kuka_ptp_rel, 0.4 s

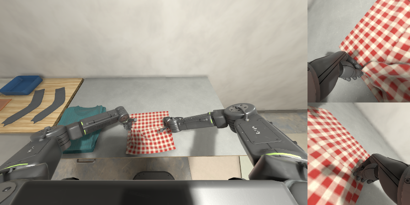R joints 64 28 -120 90 15 -46 98, 467 -90 814, -5 -1 -100, 98 22 -5, 0, tips 11 46 102, 18 41 105, 3 37 105, -11 39 102, -24 40 91. L joints 43 38 -78 86 48 -65 53, 437 174 823, -50 -1 -86, -86 0 50, 0, tips 12 -39 105, 18 -45 106, 4 -37 105, -10 -39 103, -23 -40 92. Torso joints 868. Base. Head 0 52. Camera 129 0 1531, 61 0 -79, 0 -100 0

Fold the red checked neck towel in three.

R: PTP_REL {A1 -0.08, A2 1.38, A3 0.54, A4 3.19, A5 -2.69, A6 -2.64, A7 1.05}
